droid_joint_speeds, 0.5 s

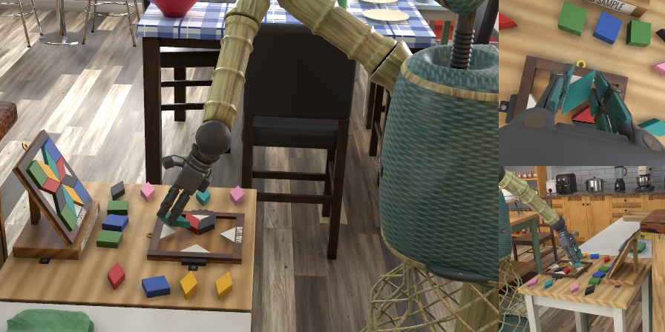R joints 124 15 43 116 73 48 108, 717 8 80, 47 -1 -88, -4 -100 -1, 37. Torso joints 597. Camera 440 1729 1021, 4 -90 -42, -100 -6 3

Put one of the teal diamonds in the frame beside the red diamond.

[0.01, 0.06, -0.04, 0.08, -0.10, -0.05, -0.04, 0.76, 0.000]
